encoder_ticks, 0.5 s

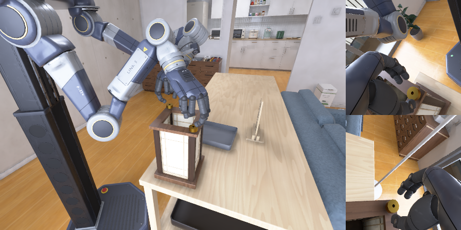R joints 7 28 -11 110 -30 -115 44, 462 -289 277, 0 0 -100, 52 -86 0, 36, tips 15 21 125, 23 72 126, 6 73 125, -10 40 66, -21 39 59. L joints -15 65 -44 54 79 -108 -87, 408 -122 277, 0 -1 -100, 86 51 0, 36, tips 15 -21 124, 23 -73 126, 6 -72 125, -10 -40 66, -21 -39 60. Torso joints 707. Base. Camera 368 -698 512, 8 88 -47, 99 -11 -3
2127,2363,1924,3302,1703,738,2547,36,15,21,125,23,72,126,6,73,125,-10,40,66,-21,39,59,1874,2788,1551,2659,2952,824,1057,36,15,-21,124,23,-73,126,6,-72,125,-10,-40,66,-21,-39,60,707,0,0,2048

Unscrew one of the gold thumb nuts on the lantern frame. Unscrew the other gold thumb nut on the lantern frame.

2129,2317,1925,3288,1707,792,2574,36,15,21,125,23,73,126,6,73,125,-10,40,67,-21,39,60,1872,2763,1544,2643,2935,850,1034,37,15,-21,124,23,-73,125,7,-73,125,-10,-40,67,-21,-39,60,707,0,0,2048
